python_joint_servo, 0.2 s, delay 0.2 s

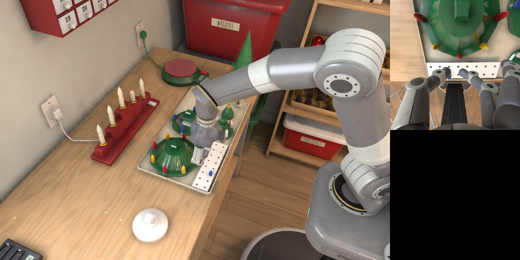R joints -34 27 -41 116 10 54 57, 535 -5 79, 1 0 -100, -5 -100 0, 17, tips 0 -21 176, 30 108 170, 0 19 178, -30 109 169. Torso joints 743. Camera 322 626 896, 26 -65 -72, -92 -40 3
arm.servo_j([-0.597, 0.465, -0.721, 2.019, 0.181, 0.938, 0.998])
arm.gripper.move(0.017)
arm.move_thumb(0.000, -0.021, 0.176)
arm.move_index(0.030, 0.108, 0.170)
arm.move_middle(0.000, 0.019, 0.178)
arm.move_ring(-0.030, 0.109, 0.169)
torso.move(0.743)

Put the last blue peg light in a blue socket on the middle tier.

arm.servo_j([-0.645, 0.438, -0.705, 2.151, 0.236, 0.811, 1.045])
arm.gripper.move(0.018)
arm.move_thumb(0.000, -0.022, 0.176)
arm.move_index(0.030, 0.124, 0.158)
arm.move_ring(-0.030, 0.125, 0.157)
